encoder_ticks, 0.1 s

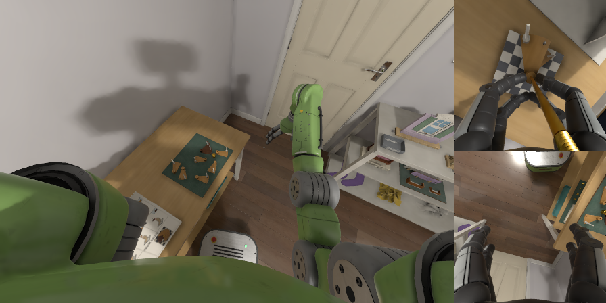R joints -2 6 75 29 125 142 37, 568 -177 277, 0 0 -100, 0 100 0, 126, tips 18 -74 147, 18 74 147, -18 74 147, -18 -74 147. L joints 91 29 16 46 132 127 58, 56 677 93, -5 -20 -98, -96 -24 10, 12, tips 18 14 146, 18 -13 145, -18 -7 146, -18 3 146. Torso joints 833. Base. Camera 100 15 866, 53 9 -85, 17 -99 0
2024,2113,2897,2383,3469,3660,2468,126,18,-74,147,18,74,147,-18,74,147,-18,-74,147,3087,2373,2226,2568,3546,3493,2707,12,18,14,146,18,-13,145,-18,-7,146,-18,3,146,833,0,0,2048

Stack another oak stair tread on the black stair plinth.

2024,2113,2897,2382,3469,3660,2469,126,18,-74,147,18,74,147,-18,74,147,-18,-74,147,3086,2379,2212,2565,3559,3473,2722,0,19,-2,138,18,10,134,-18,19,131,-18,-22,131,833,0,0,2048
